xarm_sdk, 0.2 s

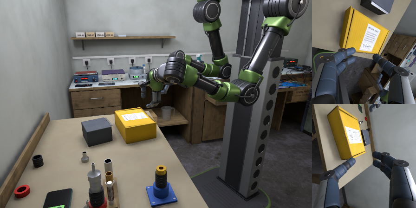R 433 -202 182, 92 16 -37, 40 -20 90, 40, tips 0 -29 145, 12 28 146, -12 28 146. L 571 -30 187, 7 -49 -87, 12 -86 50, 40, tips 0 29 145, 12 -28 147, -12 -28 146. Base. Camera 980 751 485, -47 -81 -34, -86 50 0
right.set_servo_cartesian([433.2, -201.7, 182.0, 112.5, -14.1, 94.0])
right.set_gripper_position(269)
right.move_thumb(0.0, -29.0, 145.5)
right.move_index(11.5, 27.9, 146.5)
right.move_middle(-11.5, 28.1, 146.3)
left.set_servo_cartesian([570.9, -29.9, 186.8, 150.0, 0.0, 8.1])
left.set_gripper_position(272)
left.move_thumb(0.0, 29.5, 145.3)
left.move_index(11.5, -28.1, 146.6)
left.move_middle(-11.5, -27.9, 146.3)
base.move(0.0, 0.0, 0.0)

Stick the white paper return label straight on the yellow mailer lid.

finish()
